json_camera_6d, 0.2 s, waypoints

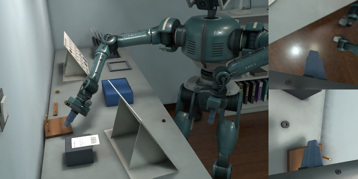R -318 163 1443, -51 84 -16, -56 -47 -68, 0. L 325 131 1292, -9 90 43, 45 -35 82, 0. Base. Camera 786, -4 -92 -40
{"right": {"position": [-0.318, 0.163, 1.443], "rotation": [0.646, 0.256, -0.719, -0.564, -0.474, -0.676], "gripper": 0.000}, "left": {"position": [0.325, 0.131, 1.292], "rotation": [-0.887, -0.270, 0.374, 0.452, -0.348, 0.821], "gripper": 0.000}, "base": [0.000, 0.000, 0.000]}

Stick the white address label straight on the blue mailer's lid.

{"right": {"position": [-0.310, 0.157, 1.441], "rotation": [0.697, 0.233, -0.678, -0.526, -0.476, -0.705], "gripper": 0.026}, "left": {"position": [0.325, 0.131, 1.292], "rotation": [-0.887, -0.270, 0.374, 0.452, -0.348, 0.821], "gripper": 0.000}, "base": [0.000, 0.000, 0.000]}
